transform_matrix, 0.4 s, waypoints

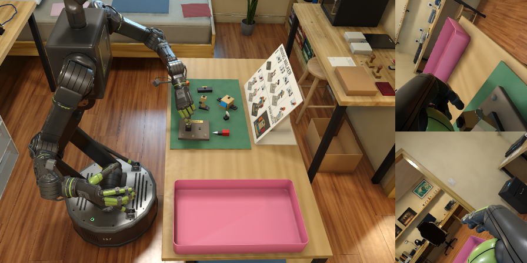R 219 -539 1097, 87 49 4, 49 -87 10, 96, tips 15 -12 123, 21 106 124, 4 106 125, -13 107 122, -28 104 102. L 429 -63 893, 40 -15 -91, 6 99 -13, 24, tips 15 -20 124, 15 -74 126, 6 -43 72, -10 -40 62, -22 -40 56. Base. Camera 383 -1183 1963, 6 69 -72, 100 -4 4
right matrix: -0.080 0.489 0.868 0.219 0.066 -0.867 0.495 -0.539 0.995 0.097 0.037 1.097; gripper: 0.096; thumb: 0.015 -0.012 0.123; index: 0.021 0.106 0.124; middle: 0.004 0.106 0.125; ring: -0.013 0.107 0.122; little: -0.028 0.104 0.102
left matrix: -0.916 0.063 0.397 0.429 0.003 0.989 -0.149 -0.063 -0.401 -0.135 -0.906 0.893; gripper: 0.024; thumb: 0.015 -0.020 0.124; index: 0.015 -0.074 0.126; middle: 0.006 -0.043 0.072; ring: -0.010 -0.040 0.062; little: -0.022 -0.040 0.056
base: 0.000 0.000 0.000

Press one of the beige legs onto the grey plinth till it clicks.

right matrix: -0.080 0.489 0.868 0.218 0.066 -0.867 0.494 -0.539 0.995 0.097 0.037 1.097
left matrix: -0.916 0.062 0.396 0.429 0.007 0.990 -0.140 -0.063 -0.401 -0.125 -0.907 0.900; index: 0.015 -0.073 0.126; middle: 0.006 -0.044 0.074; ring: -0.010 -0.040 0.065; little: -0.022 -0.040 0.059
